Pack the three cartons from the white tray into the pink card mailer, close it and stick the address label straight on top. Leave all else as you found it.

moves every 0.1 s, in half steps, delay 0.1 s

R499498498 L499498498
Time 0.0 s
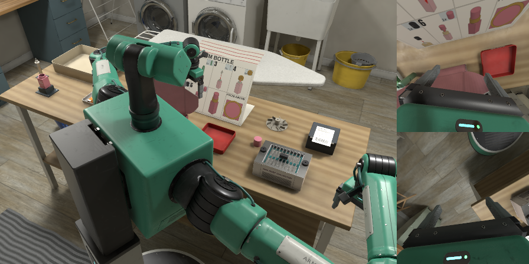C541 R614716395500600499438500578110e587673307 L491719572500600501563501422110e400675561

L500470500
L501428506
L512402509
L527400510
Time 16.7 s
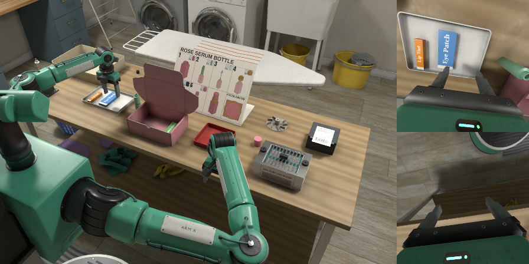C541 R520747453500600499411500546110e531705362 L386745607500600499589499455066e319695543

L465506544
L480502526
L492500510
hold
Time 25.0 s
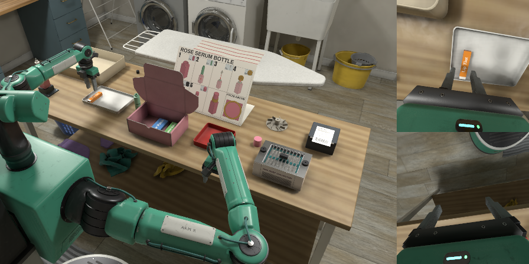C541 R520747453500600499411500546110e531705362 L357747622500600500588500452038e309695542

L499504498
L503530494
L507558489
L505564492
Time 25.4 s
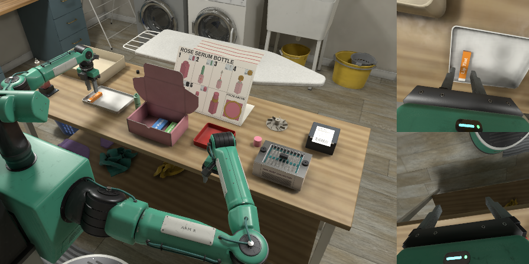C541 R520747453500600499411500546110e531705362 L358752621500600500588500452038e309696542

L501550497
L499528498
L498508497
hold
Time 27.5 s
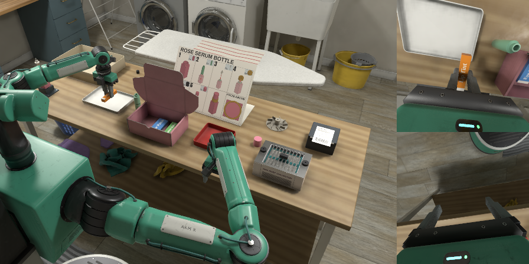C541 R520747453500600499411500546110e531705362 L391736588500600501589501454021e311691542

L595496444499498498500
L597504452
L599504456
L597506457
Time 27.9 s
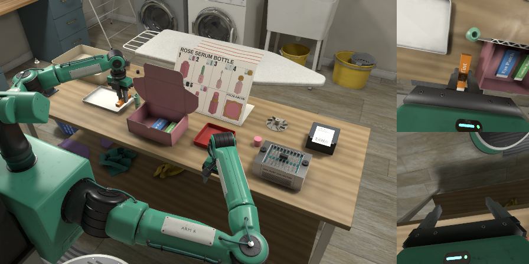C541 R520747453500600499411500546110e531706362 L411735576500600500589500455021e325691543

L588506460e587500491
L575504465e572498488
L551502477e557498490
L529502486
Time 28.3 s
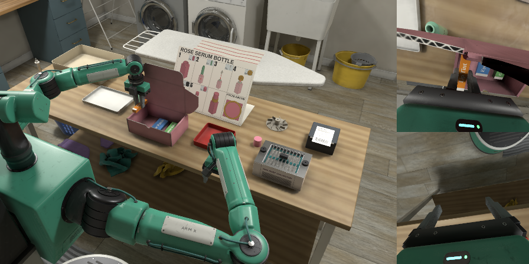C541 R520747453500600499411500546110e531705362 L431737568500600500589500455021e343691541

L510498494
hold
L497498499
hold
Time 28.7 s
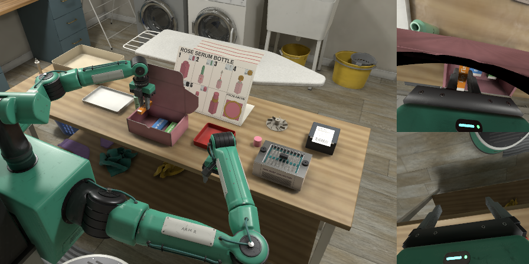C541 R520747453500600499411500546110e531706362 L435737566500600500589500455021e347691540

hold
hold
L497536499
L497576499
L497592499
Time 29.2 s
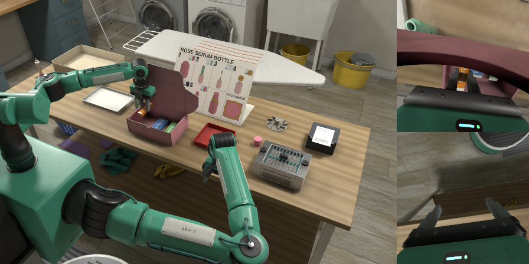C541 R520747453500600499411500546110e531706362 L436743566500600500589500455021e347692540

L499582498
L498564497e508532498
L498542497500500500513e508518498
L497520499
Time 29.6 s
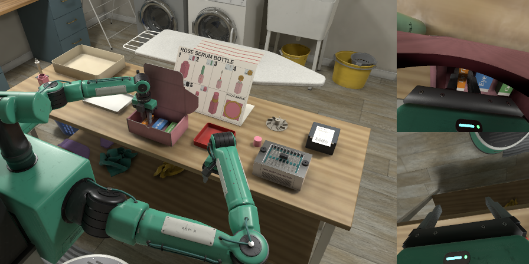C541 R520747453500600499411500546110e531706362 L436759566500600500589500455023e346702540

hold
hold
hold
hold
R486474536500516500460 L497450499
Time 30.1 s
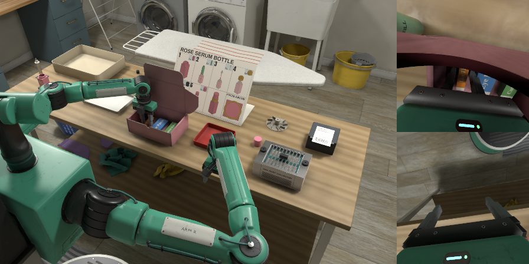C541 R520747453500600499411500546110e531706362 L436761566500600500589500455034e347703540

R474448574499532503460 L496402500500502500500
R468440591498536504460e514522622 L490388503500512500500e498444501
R468442591498536504460e510490615 L482400506501524497496e489448502
R468438588499538503460e506462608 L472410507501538495500
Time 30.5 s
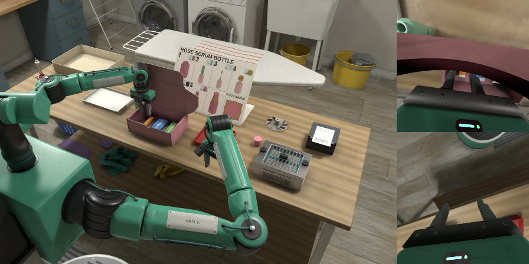C541 R515738469497600498423499564059e533711379 L435742567500600500586500450034e346695540

R467438586499538503500e500448599 L464420510501550495500
R468440588500538504500e495438591 L462426511502554496500
R468442588500536504500 L463428512501556495500
R468442588499536503500e484424584 L466432518501556495500e488488503
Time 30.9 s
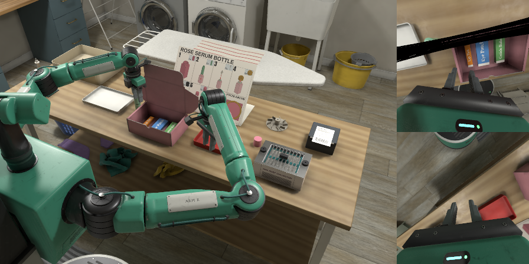C541 R509725488494600498445498583030e533700400 L428725569504600501562498422030e339687541

R468442588499538503500e478410578 L469438525501556495500e486478499
R471436589501538502500e470428580 L478450529501556495500e496474498
R470440587502536503500e463452587 L485458534503556494500e506480499
R471444589500538504500e457448585 L494470541504556495500
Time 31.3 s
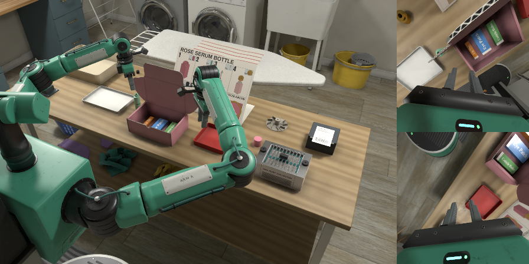C541 R503712508492600499470498595030e529684418 L422713575509600499524497403030e334681541

R470446592499538503500e449444583 L497472546504556495500
R473454597501540502500 L501478548501558495500
R478472601499544503500 L501482548501556495500
R485496604500548504500 L502484543504548495500
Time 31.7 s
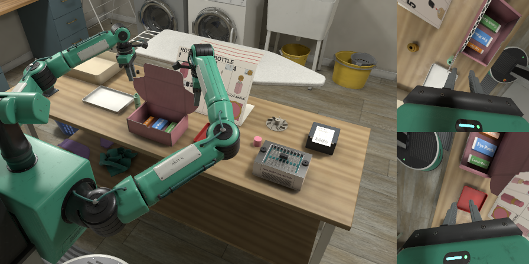C541 R497702529490599502500498600030e518673436 L422708585511599495482498402030e339679540

R487512605500552504500 L502486536502540496500
R492520593500546504500 L502490522502528496500
R494522577501538502500 L500492512503516498500
R497518555501528502500 L496494505502508499500
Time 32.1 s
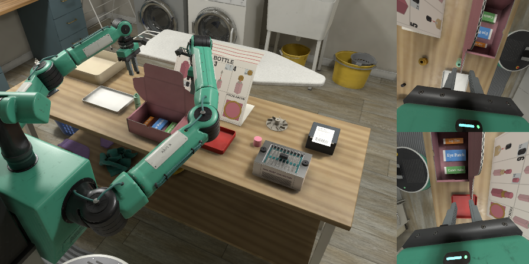C541 R495704550487599504535500594030e503672455 L423706592513599494457500410030e347677538

R499510533500518500500 L499496498
R500504512
hold
hold
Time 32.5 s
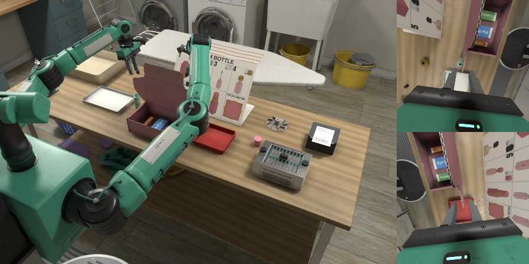C541 R495706557488599505545501589030e495673462 L423705593513599494455500411030e348677538

hold
R499500498
hold
hold
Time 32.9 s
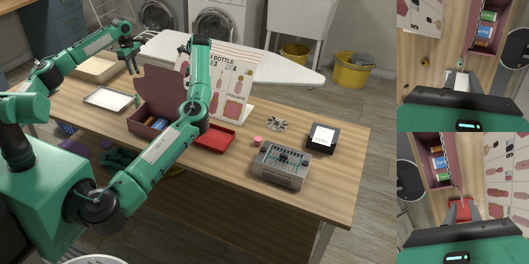C541 R495706557488599506545500589030e495673462 L423705593513599494455500411030e348677538

hold
R500520493 L500520493
R503540489 L504542491500498500500e495522508
R502552492 L505552492
R496546498 L505546492
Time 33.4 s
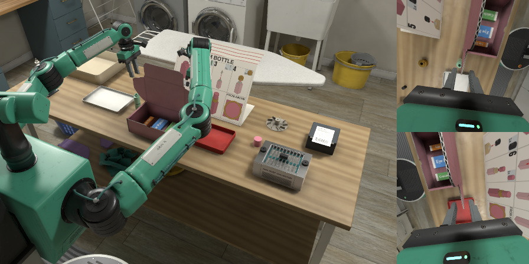C541 R495711556488599506545500589030e498675461 L423710592513599494455500411030e346679539

R495530499 L501530495
hold
hold
R498496497501500502470 L500496496500500500470
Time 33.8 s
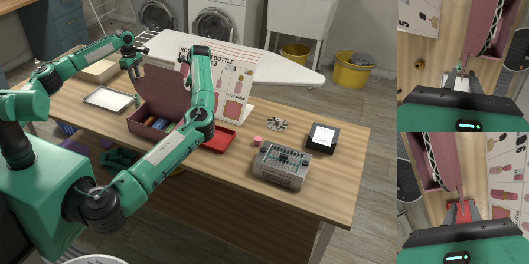C541 R495718556488599506545500589030e500678460 L424717592513599494456500410030e345683540

hold
hold
hold
R498498497502502499500 L498498497500498500500
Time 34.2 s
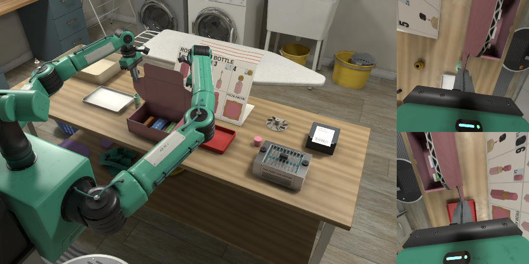C541 R495717556487599506545501589002e500678460 L424716592513599494456500410002e345683540

R495498491500516500500 L495498491500484500500
R492498486500530500500 L494498485500470500500
R491498484500536500500 L493498483500464500500
R490498483500538500500 L493498481500462500500
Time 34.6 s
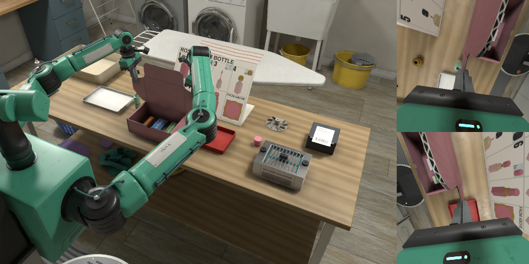C541 R494717555488599508555500584002e502678458 L424716591513599496466500406002e342683540

R489498485500538500500 L494498482498462501500
R487498487500538500500 L496498481498462501500e492498502
R486498488498538501500 L497498483498462501500e491496501
R486498488498538501500 L499498482500462500500e494498501
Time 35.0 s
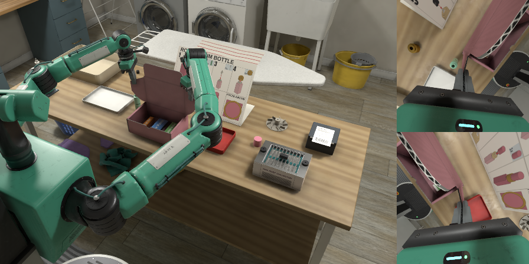C541 R492717552491599511576500565002e506677454 L423716587514599499494500400002e337684541

R487498489500538500500 L501498481500462500500
R485498490500538500500 L502498483500462500500
R483498491498538501500 L502498483498462501500
R484498493498536501500 L503498482498464501500
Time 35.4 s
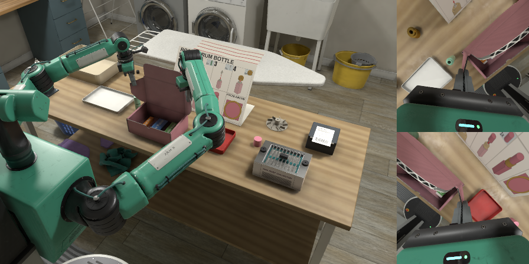C541 R489717551494599513591500541002e508677452 L423716584514599504522501403002e334684542

R484500493500536500500 L504498484500464500500
R483500494500538500500 L506498483500462500500
R482500497498538501500 L507498484498462501500
R482500497498538501500 L507498484498464501500e512494497
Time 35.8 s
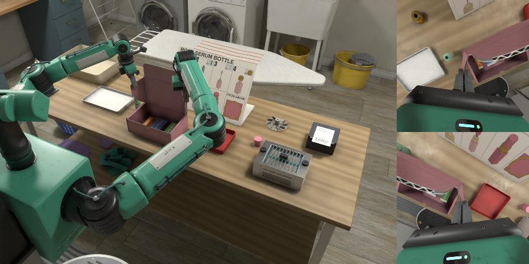C541 R486717550498599514599500514002e508675451 L424716581512599507549501413002e334684542

R482500497502536499500 L509500483502464499500e508492498
R481502495503536498500 L508500482502464496500
R480504493506536499500 L507502480506464494500
R478506490511534498500 L506504478509466492500
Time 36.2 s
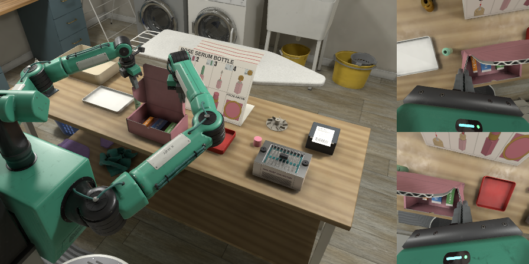C541 R482718549503599516599499485002e507674452 L426717577511599512571501429002e334683541

R479508487514532496500 L504508475513466490500
R477510485517530497500 L503508473513468487500
R477512485520530495500 L503510473515470486500
R479516484523528496500 L501514474517474485500
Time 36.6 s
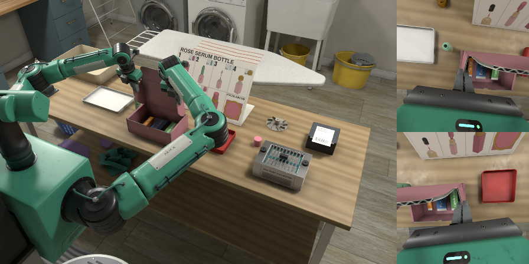C541 R478719547512596525592499461002e510673448 L427718573513596525587501450002e331684542

R482520481526518494500 L495518473522482482500
R483524475529508490500e522504473 L491522473525492483500
R485528474530504487500 L489526474529498483500
R488530475531502486500 L488528475529500483500
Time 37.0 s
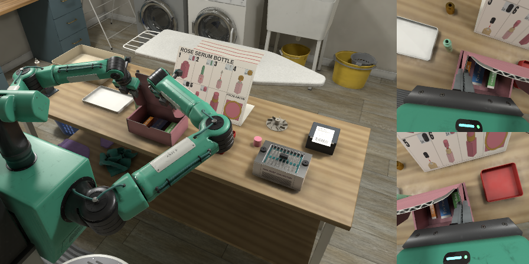C541 R474723544523588542586502449002e514673443 L426722568520588544593497463002e324686542

R489534477530500485500 L489530477532500483500e468522500
R490536478530498485500 L490532478530500485500
R491538480530500485500 L492534482529500483500
R493538483531500486500 L491536484531500482500
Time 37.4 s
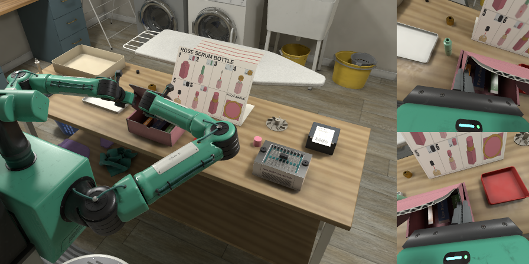C541 R472729539533571562586505449002e518677439 L424729563530571564592495462002e317691543

R495540487531500486500 L493536488532500483500
R496538489529500486500 L494534490529500486500e496538498
R498524492517500493500 L496520493517500490500
R500510496503500498500
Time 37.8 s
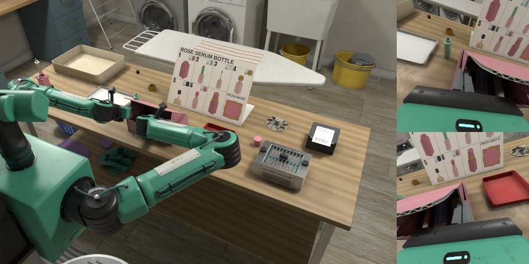C541 R470737536540549577587507451002e519687439 L423737560538549579592493460002e314700542

L499498498
hold
R499498498500500500500
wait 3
R499498498
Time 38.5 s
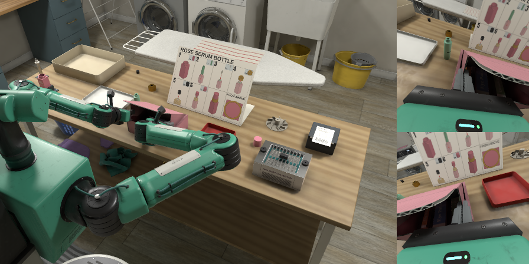C541 R470738536541546579587506451002e519688439 L423737560538547580591493460002e314701542

hold
hold
hold
R499498498500500500520
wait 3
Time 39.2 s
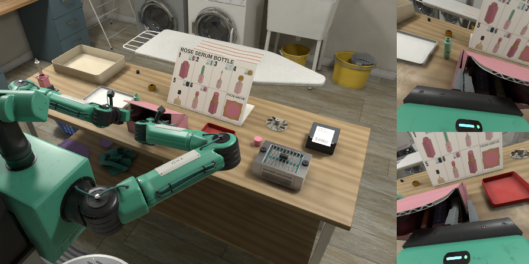C541 R470738536541547578587506451022e519688439 L423737560538547580591493460002e314701542

hold
R495488480499498503500
R489474451
R516468437496492505500e533478434
R558470441492484510500e552474384
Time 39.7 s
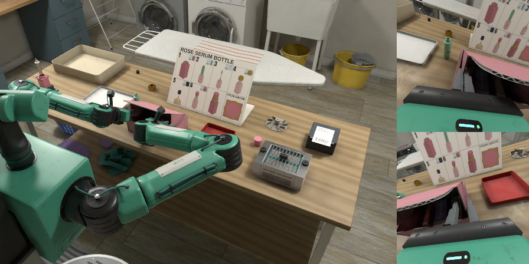C541 R469735531540547579587507451022e521687436 L423737560538547580591493460002e314701542

R577472469487474517500
R567474507481464523500
R542474540481462523500
R522476557483464522500
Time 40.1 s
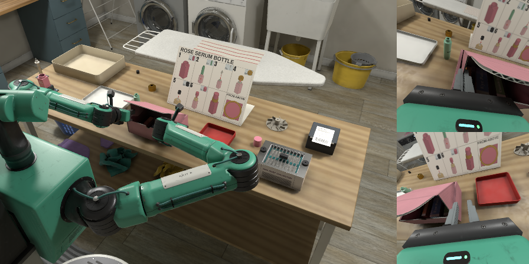C541 R482730525519559578594513467022e530681411 L423737560538547580591493460002e314701542

R509480559483466522500e489468520
R501482557484468521540e484476540
R494482557486470520540
R490486554487470517540
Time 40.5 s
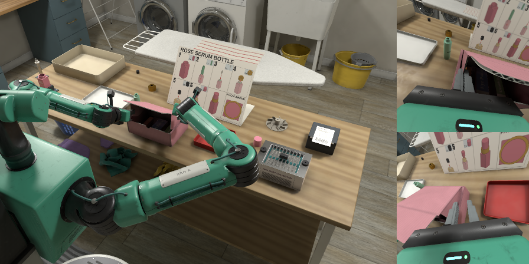C541 R486726537489569571596526489025e529675413 L423737560538547580591493460002e314701542

R481492558485468518540
R468498568481462523530
R448512573482462525500
R428528575485464523500
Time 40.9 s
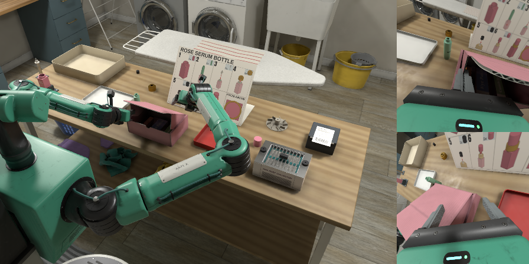C541 R482725551462574556591540508095e524681429 L423737560538547580591493460002e314701542

R420538570485470518500
R418544562487472517500
R429544542491480512500
R448538514
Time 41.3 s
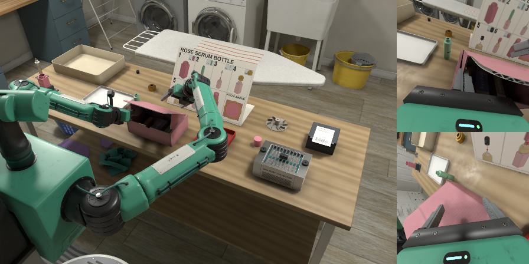C541 R466733566439571535579556524095e508692454 L423737560538547580591493460002e314701542

R467526499
R480518493 L501498497500500500520
R488512495
hold
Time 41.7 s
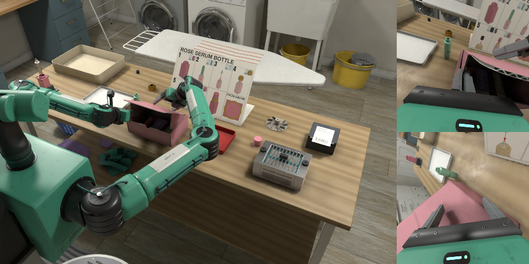C541 R458739568437571532577558525095e504696458 L423737560538547580591493460016e314701542

R498502497 L499498498
hold
L490488478
L476470451
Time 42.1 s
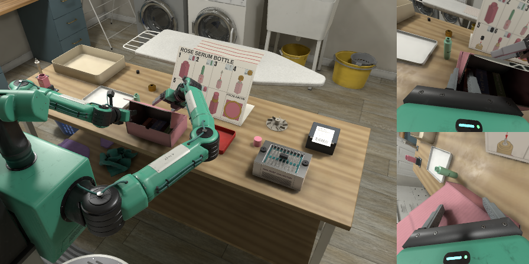C541 R457740568437571532577558525095e504697458 L422737560539547580591493460022e314701542

L474462441512506505500e496482500
L485464451530514512500e505478501
L496470461545520518500e513476502
L500472465552524521500
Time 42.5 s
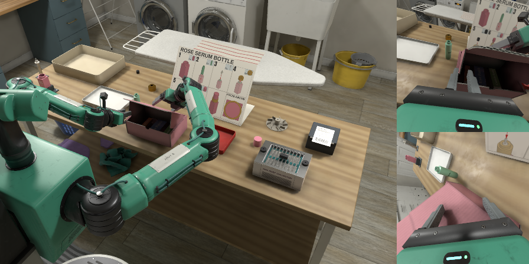C541 R457740568437571532577558525095e504697458 L418731549541540582589501455022e313698542

L503472466554524521500
L504472463557524522500e511476503
L504472463557524522500e510470501
L507472464554526521500e506466499
